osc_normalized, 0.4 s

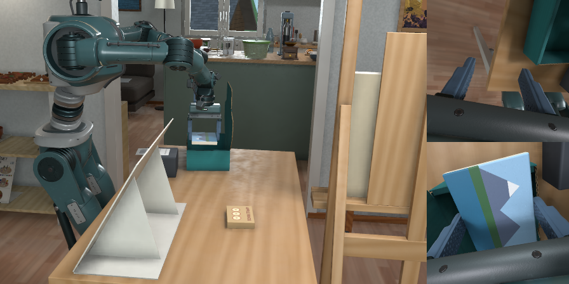R 443 12 118, -1 0 -100, -100 -2 1, 89. L 416 328 163, -3 -25 -97, -12 -96 26, 60. Base. Camera 414 -1687 590, 4 96 -28, 100 -3 2

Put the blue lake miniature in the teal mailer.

[0.023, 0.427, -0.022, 0.000, 0.000, 0.000, -0.55, 0.000, 0.000, 0.000, 0.000, 0.000, 0.000, -0.10, 0.000, 0.000, 0.000]
